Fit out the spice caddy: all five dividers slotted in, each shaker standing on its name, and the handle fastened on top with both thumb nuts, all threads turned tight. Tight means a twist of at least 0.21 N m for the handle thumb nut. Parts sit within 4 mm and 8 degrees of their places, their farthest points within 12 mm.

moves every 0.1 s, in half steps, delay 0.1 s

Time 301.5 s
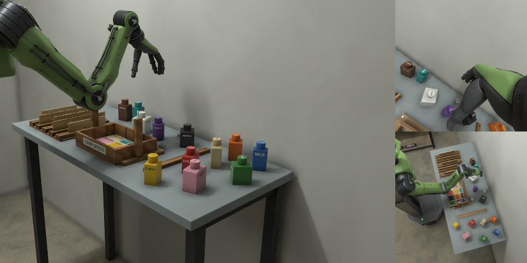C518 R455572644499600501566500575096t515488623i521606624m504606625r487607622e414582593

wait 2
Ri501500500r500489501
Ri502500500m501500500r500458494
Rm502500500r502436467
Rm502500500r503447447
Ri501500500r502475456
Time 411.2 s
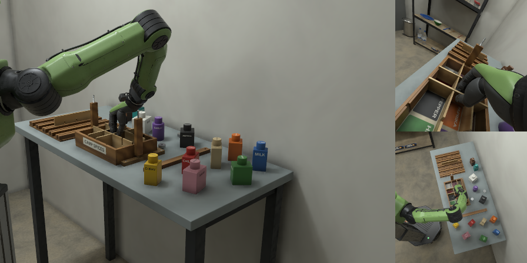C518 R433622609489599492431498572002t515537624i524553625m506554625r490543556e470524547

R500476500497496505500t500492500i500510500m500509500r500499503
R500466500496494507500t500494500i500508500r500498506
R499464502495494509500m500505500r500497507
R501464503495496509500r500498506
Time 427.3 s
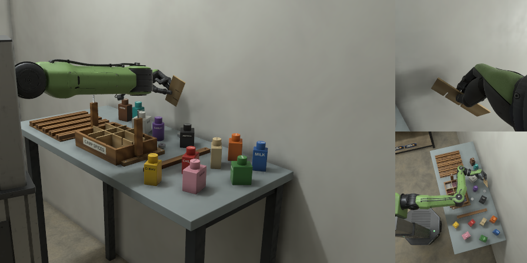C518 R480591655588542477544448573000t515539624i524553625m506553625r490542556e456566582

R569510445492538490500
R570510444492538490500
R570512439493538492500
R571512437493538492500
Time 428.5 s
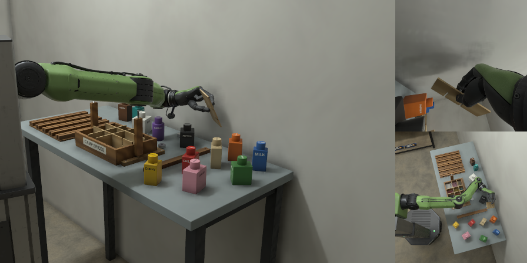C518 R516597618555524420575445535000t515539624i524553625m506553625r490542556e456574579

R500500500500500500500
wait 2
R497494501
R497486501e500488500
R500478500e500478500
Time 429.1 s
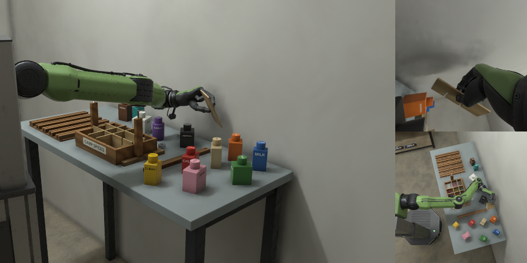C518 R516597618555524420576445535000t515539624i524553625m506553625r490542556e456574579

R500470500e500470500
R498464499e500464500
R498454499e500456500
R498446499e500450500
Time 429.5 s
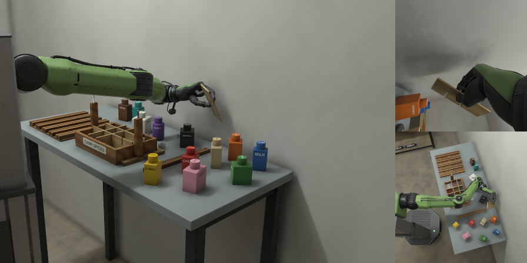C518 R516591618555524420576445535000t515539624i524553625m506553625r490542556e456568579

R499444497e499448502
R499448497e500452500
R499450497e500452500
R498450499e500452500
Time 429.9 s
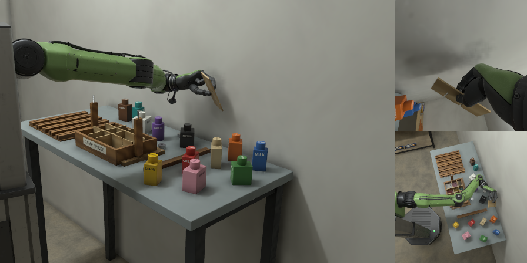C518 R516580618555524420576445535000t515539624i524553625m506553625r490542556e456558579

R498450499e500452500
R499452497e500454500
R499452497e500454500
R501452498e500454500
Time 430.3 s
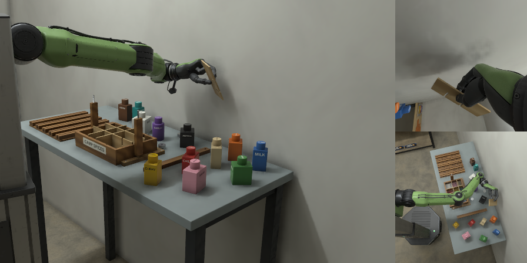C518 R516570618555524420576445535000t515539624i524553625m506553625r490542556e456548579

R498450499e500452500
R498450499e500452500
R498450499e500452500
R499450497e500452500
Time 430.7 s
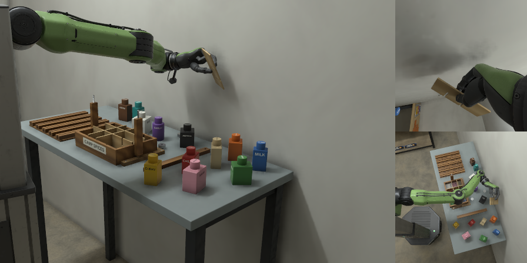C518 R516560618555524420576445535000t515539624i524553625m506553625r490542556e456538579

R499452497e500452500
R499452497e500454500
R499450497e500452500
R498450499e500452500
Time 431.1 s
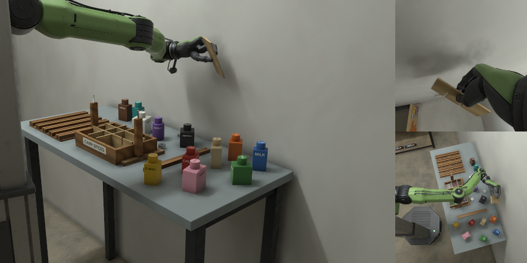C518 R516550618555524420576445535000t515539624i524553625m506553625r490542556e456528579

R498448499e500452500
R498450499e500452500
R499450497e500452500
R499452497e500454500
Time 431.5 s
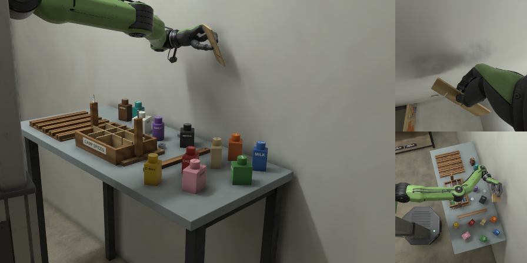C518 R516540618555524420576445535000t515539624i524553625m506553625r490542556e456518579

R499452497e500454500
R499450497e500452500
R498452499e500454500
R498456499e500456500
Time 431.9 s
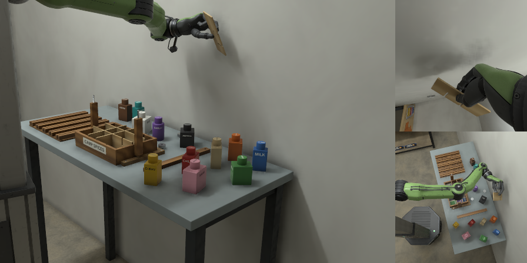C518 R516530618555524420576445535000t515539624i524553625m506553625r490542556e456508579

R498466499e501462498
R501476498e501472498
R500484500e500484500
hold
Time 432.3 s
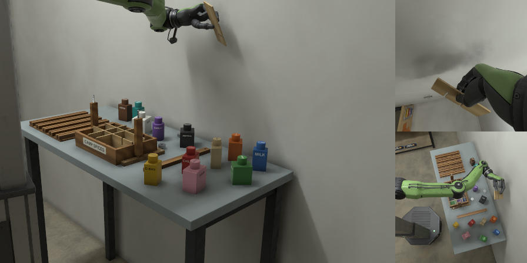C518 R516523618555524420576445535000t515539624i524553625m506553625r490542556e456500579

hold
R500498500
hold
hold
B500500503
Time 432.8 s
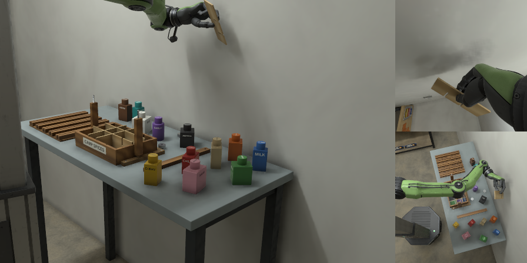C518 R516522618555524420576445535000t515539624i524553625m506553625r490542556e456499579

B500500511
B500500523
R496498502 B500500535
R494498503 B500500546
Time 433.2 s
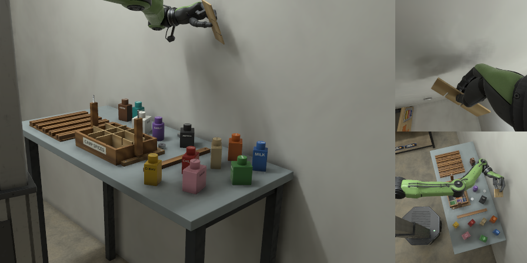C518 R513522622557524422575445537000t515539624i524553625m506553625r490542556e454499582

B500500556
B500500565
R497498501500498500500 B500500573
B500500578
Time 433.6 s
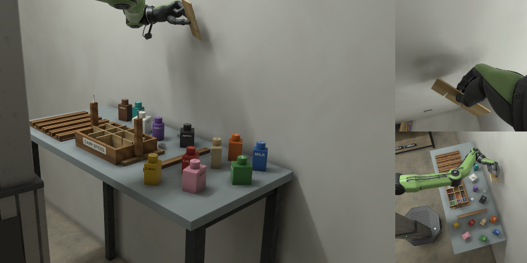C518 R491522644568524431568445548000t515539624i524553625m506553625r490542556e440499595

B500500581
R497498498 B500500583
B500500583
B500500581
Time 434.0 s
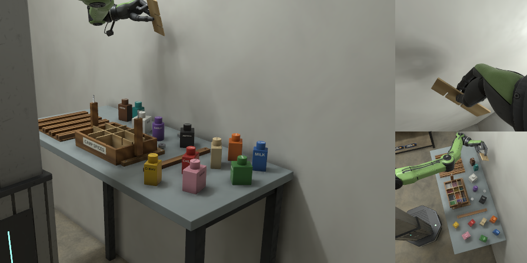C518 R454522671583524449555445563000t515539624i524553625m506553625r490542556e416499611

B500500577
B500500572
B500500564
B500500555
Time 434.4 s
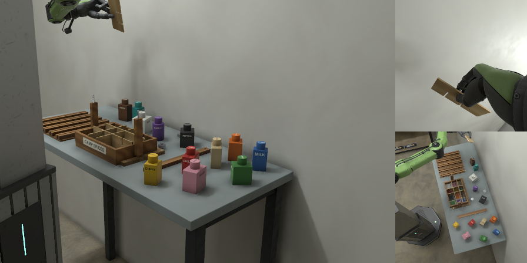C518 R413522688592524469540445573000t515539624i524553625m506553625r490542556e389499621

R503498499 B500500545
R504500500500500500500 B500500534
B500500522
R505500499 B501500510
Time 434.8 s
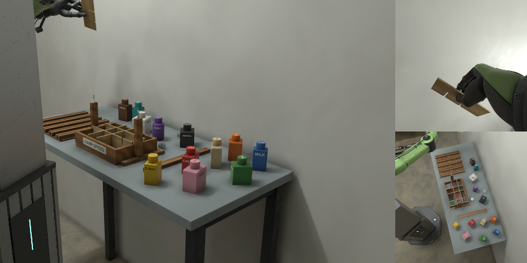C518 R387522694595524481529445578000t515539624i524553625m506553625r490542556e372499624

B506500502
B518500499
B533500499
B546500499
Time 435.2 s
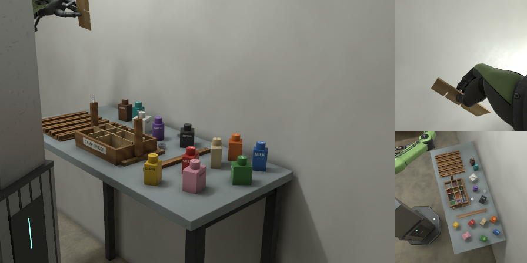C518 R383522694595524483528445578000t515539624i524553625m506553625r490542556e367499625

B556500500
B563500500
R498498499500500500500 B565500500
B564500499
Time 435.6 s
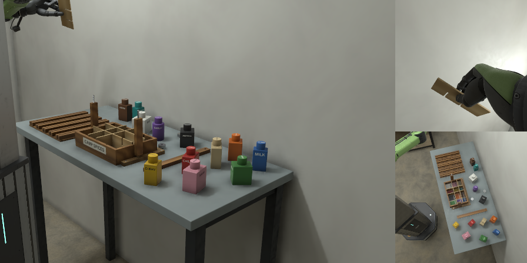C518 R360522700596524483528445579000t515539624i524553625m506553625r490542556e346499631

B559500500
B552500500
B540500500
B527500500
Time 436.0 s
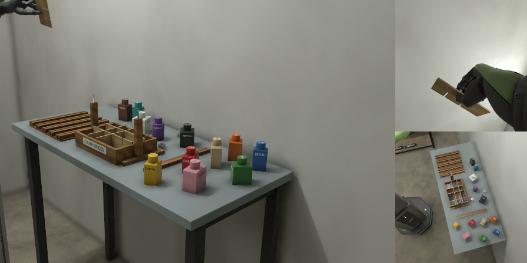C518 R336522706596524482528445578000t515539624i524553625m506553625r490542556e322499637

B512500499
B503500496
B499500490
B499500482
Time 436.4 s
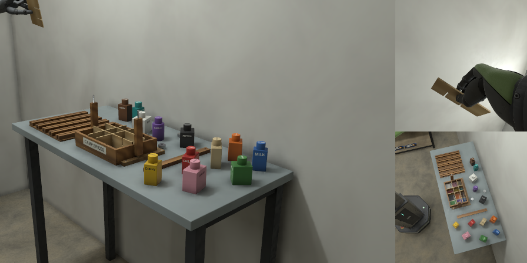C518 R330522708596524482528445578000t515539624i524553625m506553625r490542556e316499639

B500500473
R497502501 B500500465
B500500457
R505500499 B500500450
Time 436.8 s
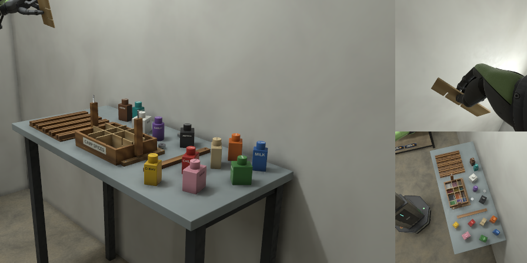C518 R344522706594524476534445576000t515539624i524553625m506553625r490542556e325499637

B500500444
R504498498 B500500438
R499498497500500500500 B500500432
B500500427
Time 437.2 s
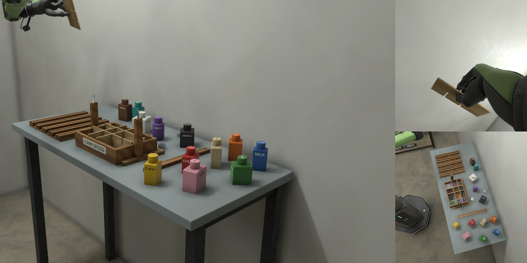C518 R375522697589524461545445570000t515539624i524553625m506553625r490542556e344499633

R501498498 B500500423
B500500419
B500500415
B500500413
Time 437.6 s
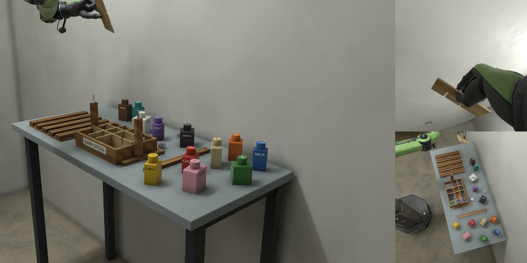C518 R413522677578524443559445558000t515539624i524553625m506553625r490542556e369499621

R499500497 B500500412
R499500497500500500500 B500500412
B500500412
B500500412
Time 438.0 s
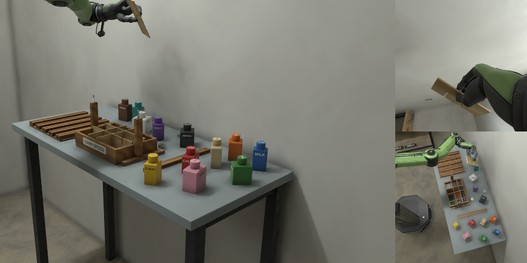C518 R451522645562524425572445542000t515539624i524553625m506553625r490542556e395499601

B500500413
R498498499 B500500416
B500500420
B500500424
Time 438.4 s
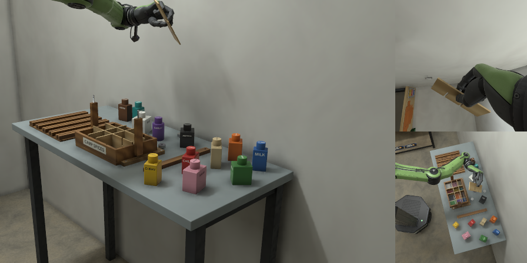C518 R479522605541524412580445523000t515539624i524553625m506553625r490542556e414499576

B500500428
R497498501 B500500433
B500500440
B500500446
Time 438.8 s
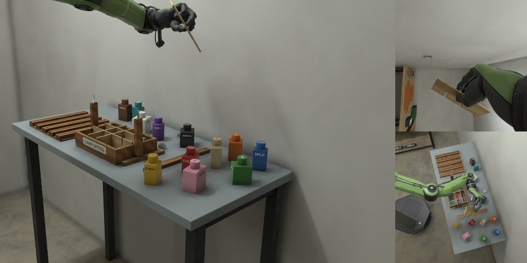C518 R495522566522524405583445506000t515539624i524553625m506553625r490542556e425499552

R496498502 B500500453
B500500460
B500500468
B500500475
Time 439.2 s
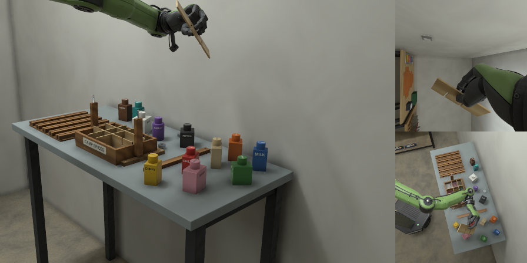C518 R501522539509524403583445494000t515539624i524553625m506553625r490542556e430499535

R498498503 B500500483
hold
hold
R498500503
